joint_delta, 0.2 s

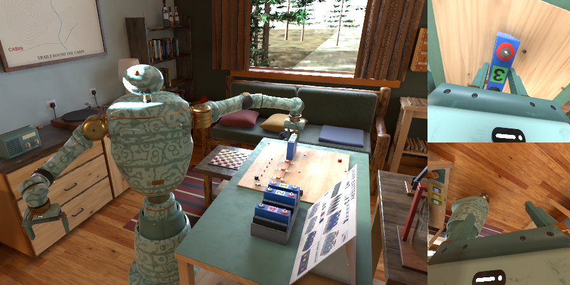R joints 16 52 3 113 164 164 124, 373 -429 50, -9 0 -100, 0 -100 0, 110. L joints 92 121 -97 51 131 -99 -81, 1 803 117, 1 0 -100, 64 77 1, 42. Torso joints 308. Base. Camera 1363 -33 802, -88 23 -41, 26 97 -2

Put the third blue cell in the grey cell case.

L501499499499500500500484 B500500500
